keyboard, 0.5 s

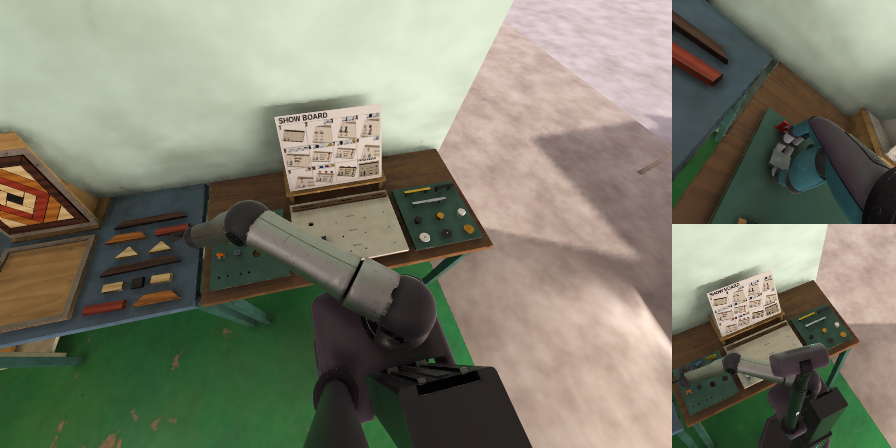R -463 859 439, 0 100 0, -12 0 99, 21, tips 14 29 124, 24 64 126, 7 66 125, -10 40 64, -21 39 57. Base. Head -12 60. Camera 1752, 0 87 50, 100 0 0

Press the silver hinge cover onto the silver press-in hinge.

> d6 r31 s1 x15 thumb -1 -6 2 index 1 2 0 middle -1 1 0 ring 0 0 -4 little 0 1 -3
